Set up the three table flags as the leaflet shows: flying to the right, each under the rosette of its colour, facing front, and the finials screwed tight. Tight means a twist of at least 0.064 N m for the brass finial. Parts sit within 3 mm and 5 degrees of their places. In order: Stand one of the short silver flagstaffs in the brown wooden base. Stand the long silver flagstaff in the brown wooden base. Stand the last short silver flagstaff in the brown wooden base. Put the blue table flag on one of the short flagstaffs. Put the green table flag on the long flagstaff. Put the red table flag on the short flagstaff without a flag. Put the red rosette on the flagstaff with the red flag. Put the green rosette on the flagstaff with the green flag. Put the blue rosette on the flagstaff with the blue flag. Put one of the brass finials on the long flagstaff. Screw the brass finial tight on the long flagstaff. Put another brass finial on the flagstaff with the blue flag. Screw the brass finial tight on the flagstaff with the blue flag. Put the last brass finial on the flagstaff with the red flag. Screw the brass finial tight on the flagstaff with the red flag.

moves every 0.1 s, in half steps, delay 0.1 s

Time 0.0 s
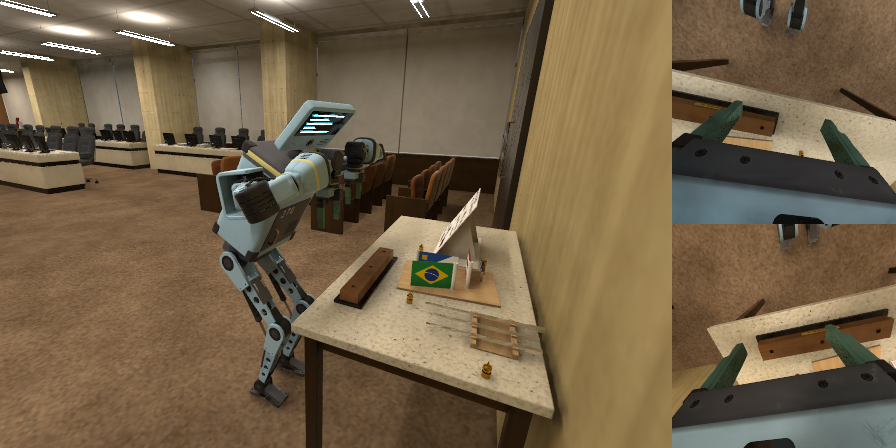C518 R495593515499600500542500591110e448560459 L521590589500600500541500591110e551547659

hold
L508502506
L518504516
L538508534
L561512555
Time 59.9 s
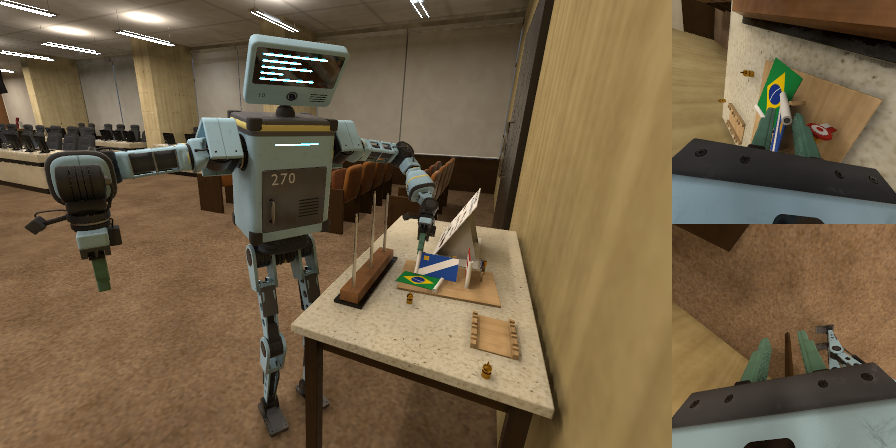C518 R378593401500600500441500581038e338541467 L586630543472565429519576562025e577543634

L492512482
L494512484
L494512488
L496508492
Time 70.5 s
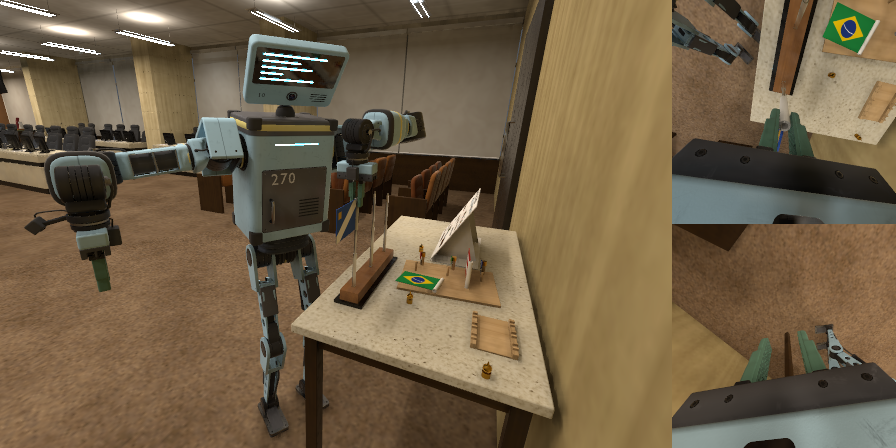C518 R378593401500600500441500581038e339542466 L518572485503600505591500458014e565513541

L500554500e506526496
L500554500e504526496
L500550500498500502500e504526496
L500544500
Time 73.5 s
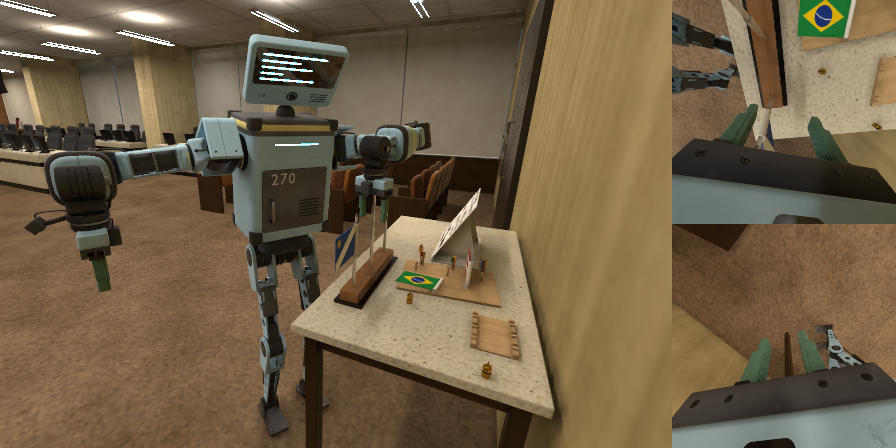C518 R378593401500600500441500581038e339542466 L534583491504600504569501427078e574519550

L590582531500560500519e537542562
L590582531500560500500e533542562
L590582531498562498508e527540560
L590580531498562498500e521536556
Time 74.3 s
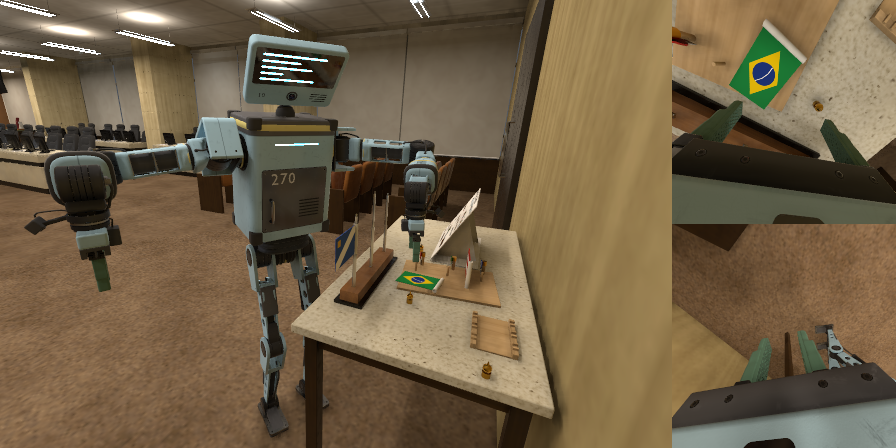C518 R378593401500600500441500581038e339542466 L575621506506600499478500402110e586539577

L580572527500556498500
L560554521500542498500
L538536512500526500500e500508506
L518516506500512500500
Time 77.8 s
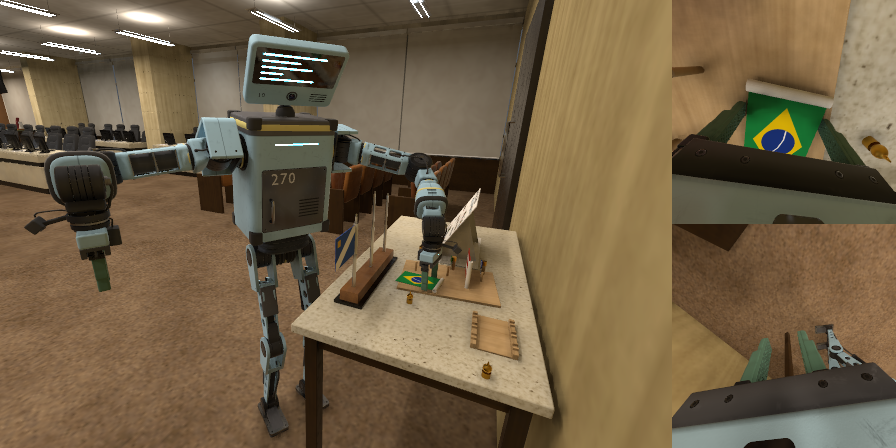C518 R378593401500600500441500581038e339542466 L589647511504600498446501416098e584551576

L500500500500500500496
hold
L500500500500500500496
hold
L500500500500500500505
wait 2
L500490500
L500476500
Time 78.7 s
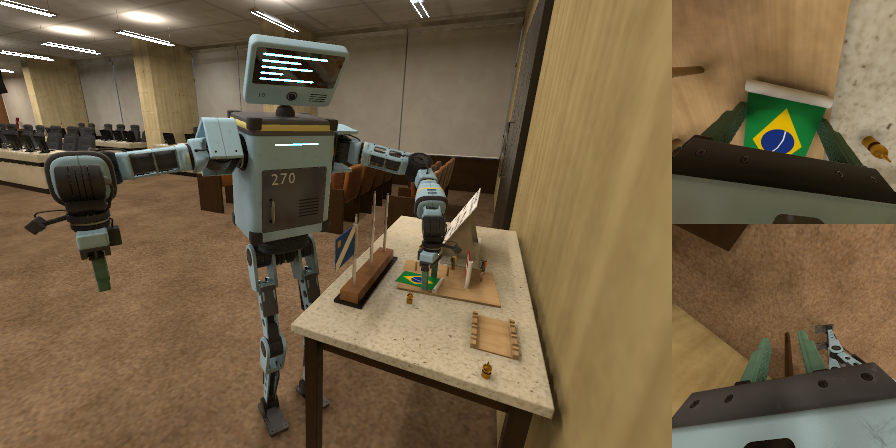C518 R378593401500600500441500581038e339542466 L589647511504600498446501416097e584551576

L500456500e508472508
L500442502
L498430502502500500500
L496422504
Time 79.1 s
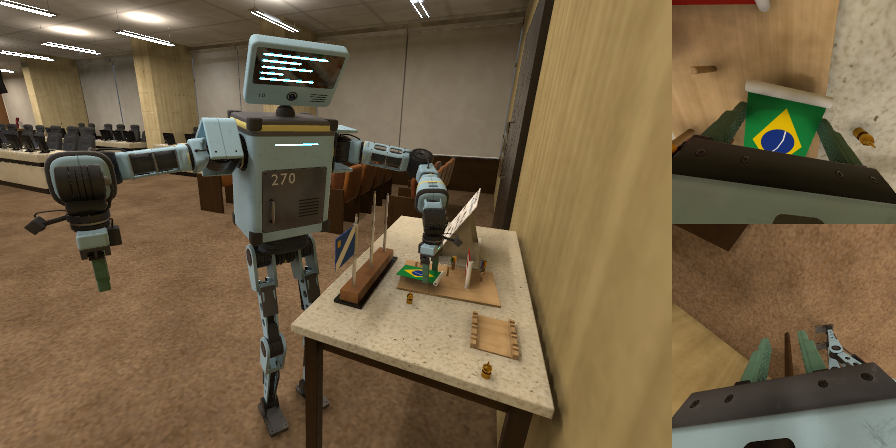C518 R378593401500600500441500581038e339542466 L589639511505600498446501416097e586546579

L486412514
L474404526
L466396532e505452548
L462392536502500502500e503452546
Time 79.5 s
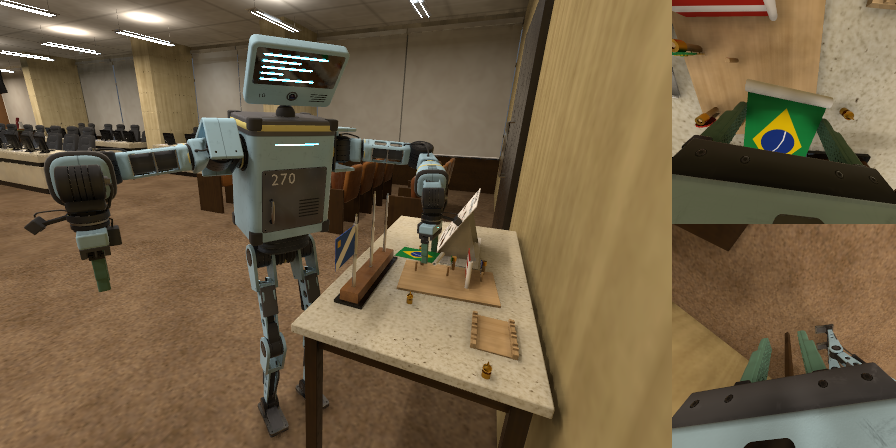C518 R378593401500600500441500581038e339542466 L585617514505600498446501416097e588535589

L460388538e499458546
L458390540502500504500e497464544
L460388538
L460394538504500502500
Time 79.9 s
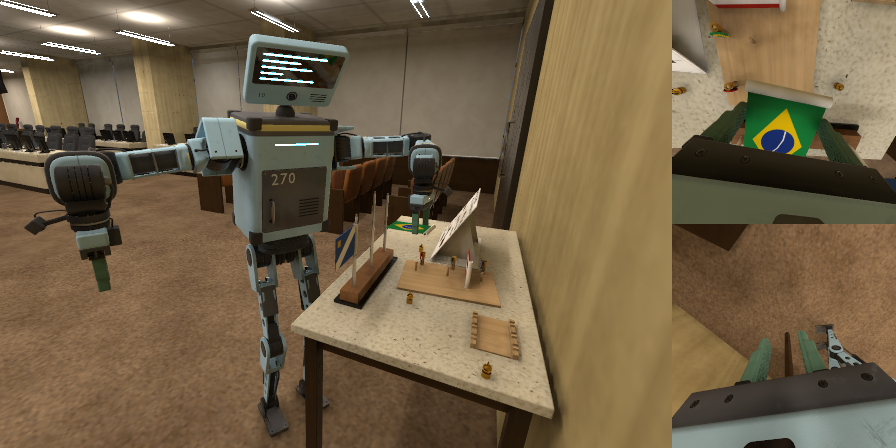C518 R378593401500600500441500581038e339542466 L576593522503600498446500416097e587527599

L460388536
L458390536502500502500
L458390538502500504500e492462520
L460390538e490458516
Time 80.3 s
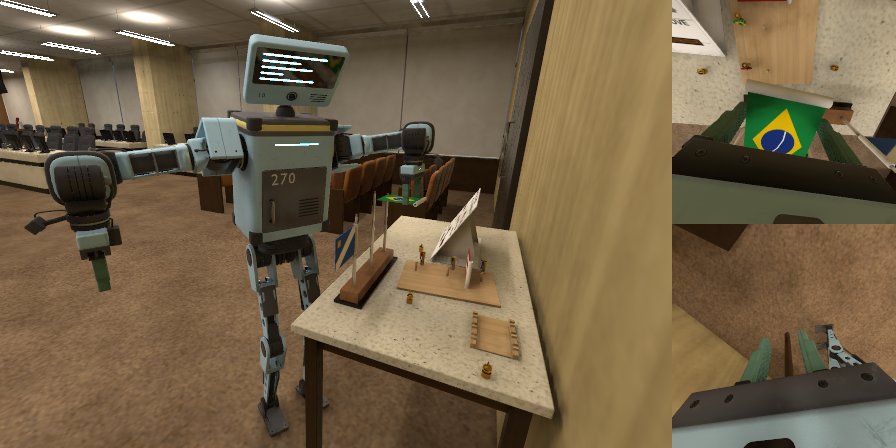C518 R378593401500600500441500581038e339542466 L567569530502600499446500416097e586520604

L460392536
L462402532502500502500
L472428524
L484452514502500502500
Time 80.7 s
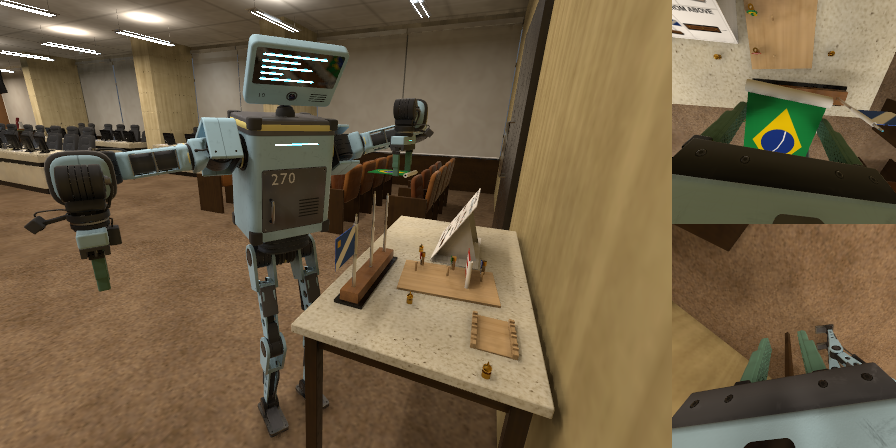C518 R378593401500600500441500581038e339542466 L559549536501600499446500416097e584514606

L492478506
hold
hold
B500500501
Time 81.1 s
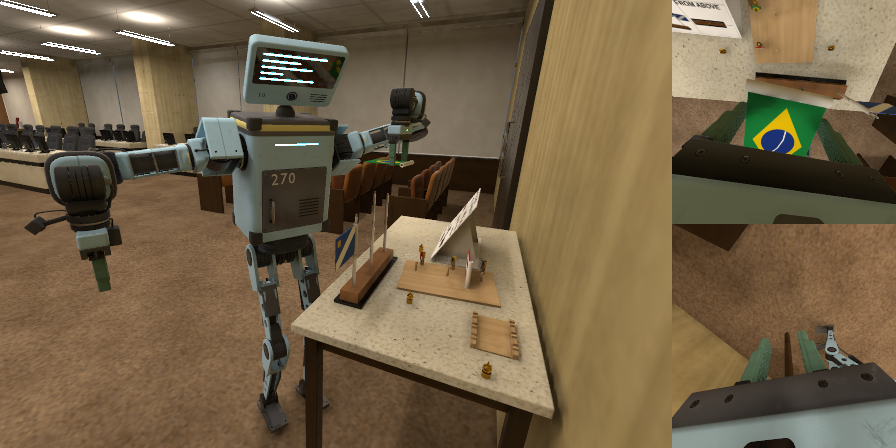C518 R378593401500600500441500581038e339542466 L557543538500600500446500416097e584512606

B497499508
B493498520
L498498502 B489496535
B484494548
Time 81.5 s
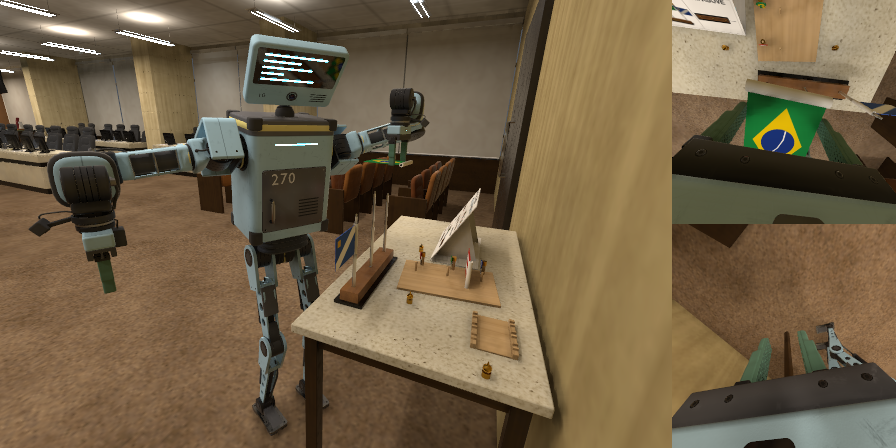C518 R385593398500600500436500577038e342542462 L556543546500600500450500413097e579512615

B480492558
B478491566
B477491571
B476491574
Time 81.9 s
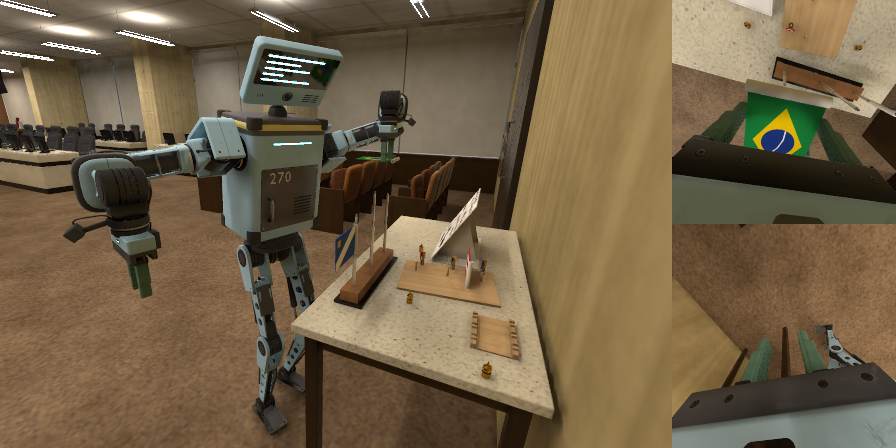C518 R409593394500600500423500563038e354542448 L548543571500600500468500405097e557512643

B477491572
B478491567
B481492558
B484494549
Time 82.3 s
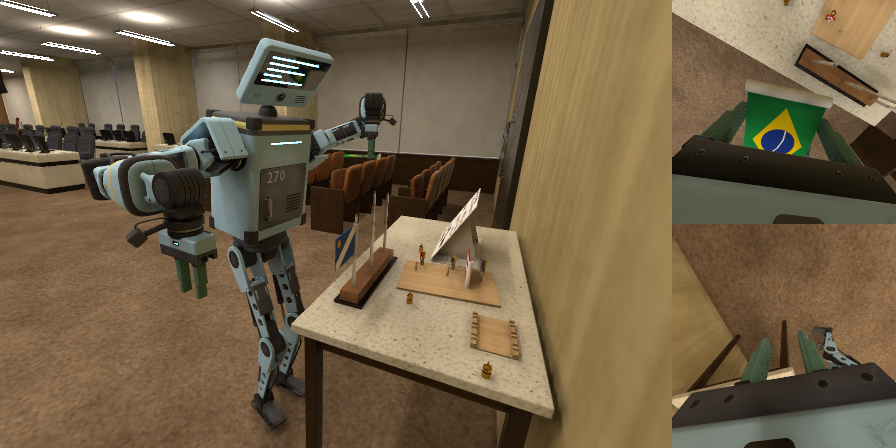C518 R431593394500600500412500548038e366542438 L536543594500600500486500401097e535512664

B488495537
B493497523
hold
hold
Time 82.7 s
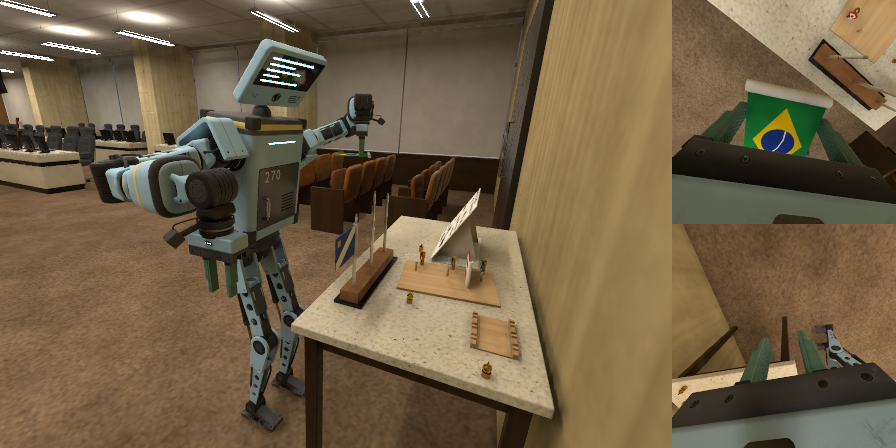C518 R444593395500600500408500539038e376542432 L528543604501600500496500400097e517512676

hold
hold
hold
hold
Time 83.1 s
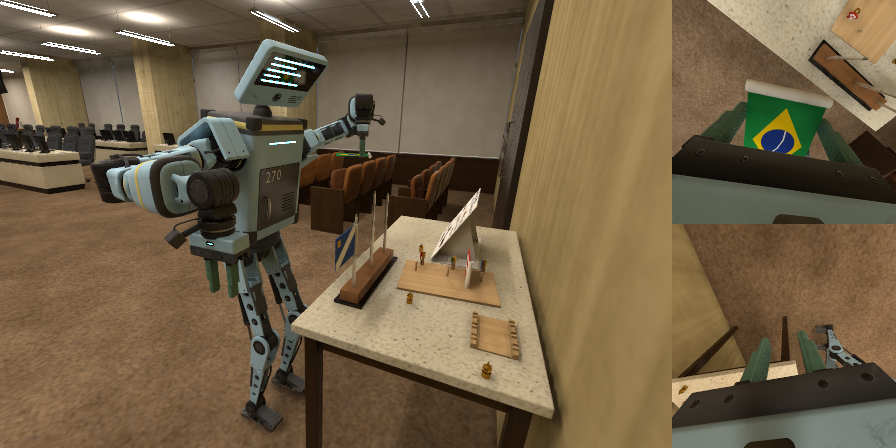C518 R444593395500600500408500540038e376542432 L528543604500600500495500400097e518512676

hold
hold
L500486492494496500500
L498466480486490500500
L498440462474480500500
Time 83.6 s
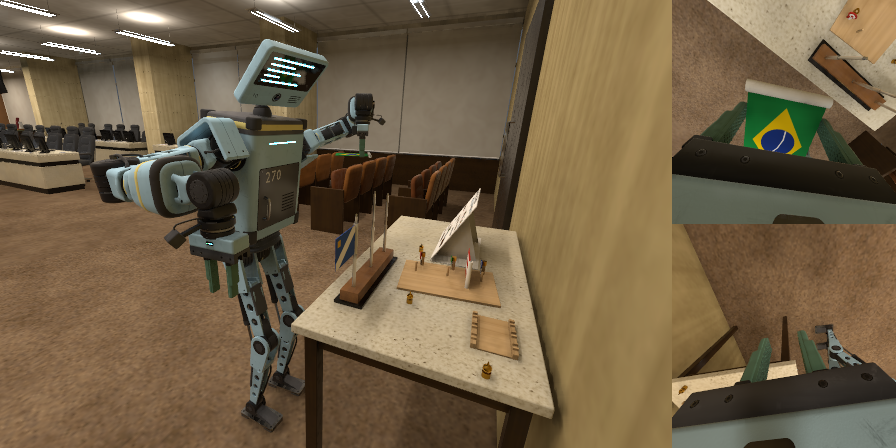C518 R444593395500600500408500540038e376542432 L529541603500600497498497400097e517511676

L499422442462472500500
L499424422456468497500
L499438408454466493500e498474488
L499462392454466489500
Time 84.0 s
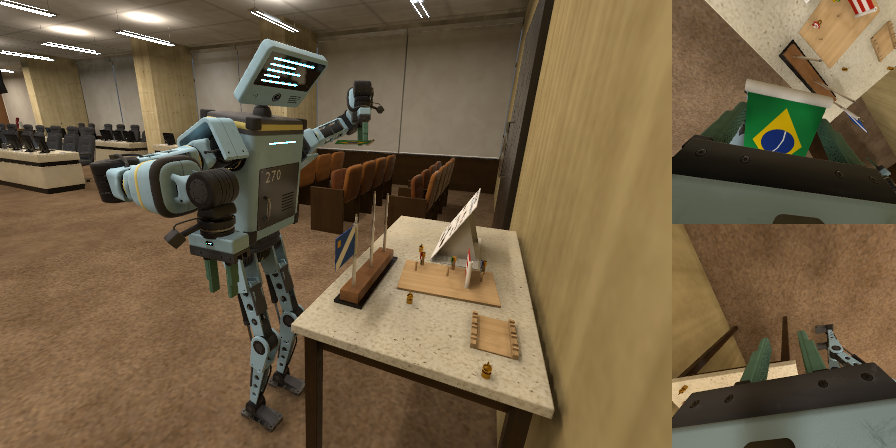C518 R444593395500600500408500540038e376542432 L529526589506595470518470406097e517506673

L501480380454466487500
L502492372454466483500
L504494372454466481500e517470448
L501494374456468477500
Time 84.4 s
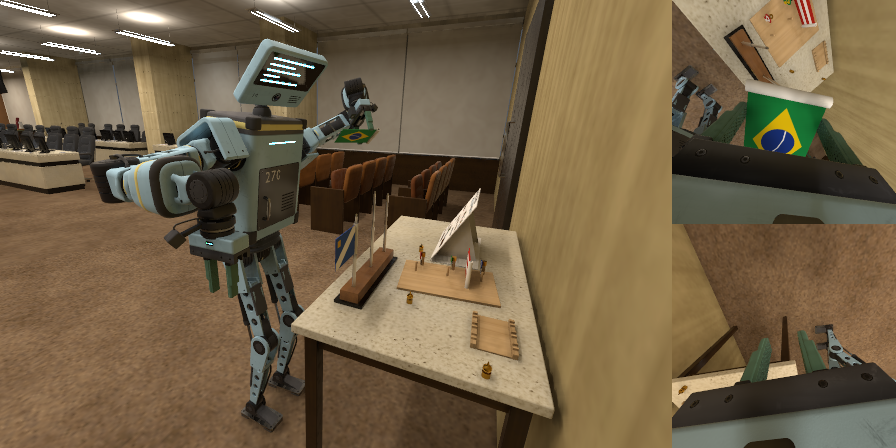C518 R444593395500600500408500540038e376542432 L529521566524582448534443425097e520503667

L501494378460468476500
L503498380460466474500
L505504386462466470500
L503520400464466468500
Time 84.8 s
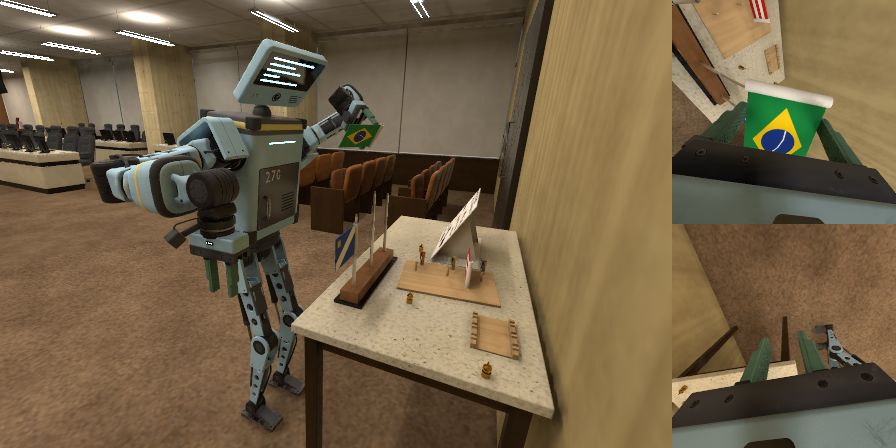C518 R444593395500600500408500540038e376542432 L531520537556554437535416460097e525492641

L503540416466466466500
L505564436468466462500e504518340
L505580452470466462500e496540338
L502586466476470466500e490558352
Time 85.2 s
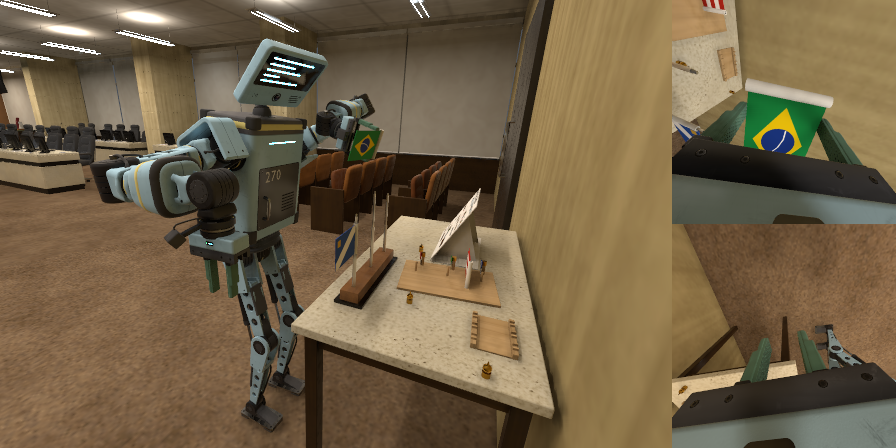C518 R444593395500600500408500540038e376542432 L532528521578526444520403485097e527493616

L498580476482476470500e485562378
L498566488490484482500e489554420
L498544496496494494500e496534462
L500522500
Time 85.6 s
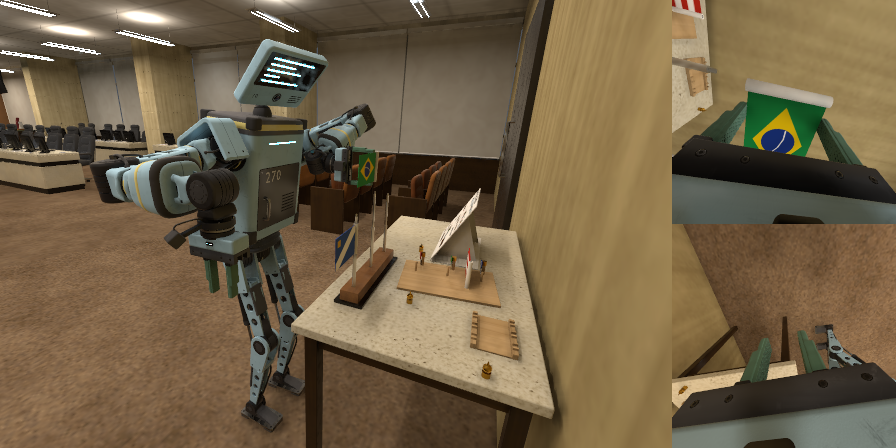C518 R444593395500600500408500540038e376541432 L533545515590500457500400500097e525506589

L502512502
hold
hold
hold
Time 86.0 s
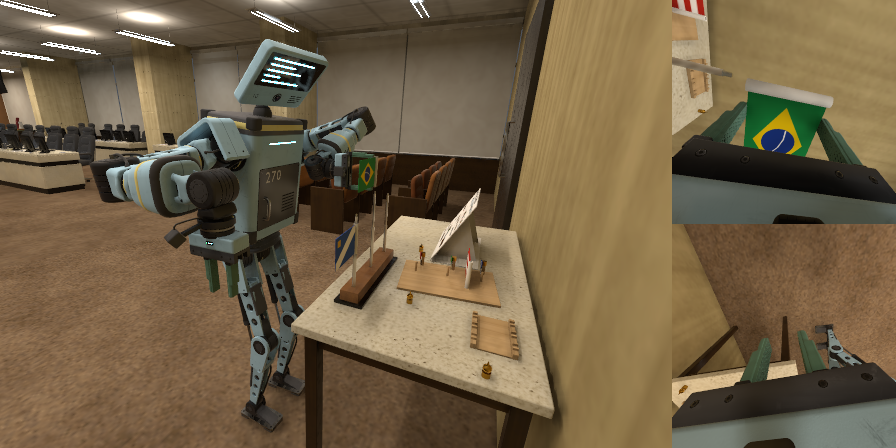C518 R444593395500600500408500540038e376541432 L533547516590500457500400500097e525507589

hold
L506510502498502496500
L510518502496506492500
L508520502
L502516502
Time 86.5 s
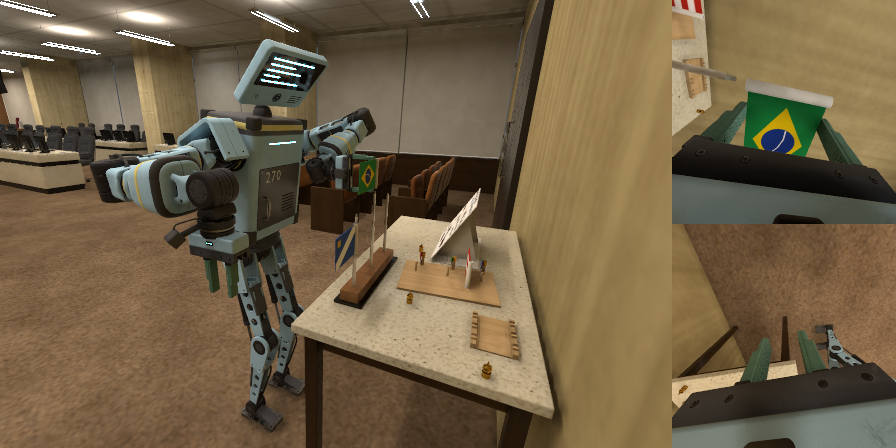C518 R444593395500600500408500540038e376542432 L534549516589497455497400501097e526509589

L500514500500500498500
L500512500
L500514500
L500518500
